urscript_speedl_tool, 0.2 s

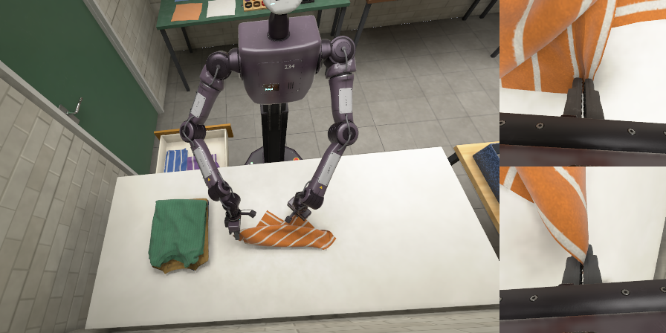R -156 1134 206, 2 85 -53, 3 -53 -85, 2. L 141 1200 324, 0 100 0, -68 0 73, 2. Base. Camera 2014, -8 89 45, 100 9 0

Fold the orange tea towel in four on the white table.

speedl(in_tool([0.000, 0.000, 0.000, 0.00, 0.00, 0.00]), a=5) # right
rq_move(252) # right
speedl(in_tool([0.000, 0.000, 0.000, 0.00, 0.00, 0.00]), a=5) # left
rq_move(252) # left
set_base([0.000, 0.000, 0.00])
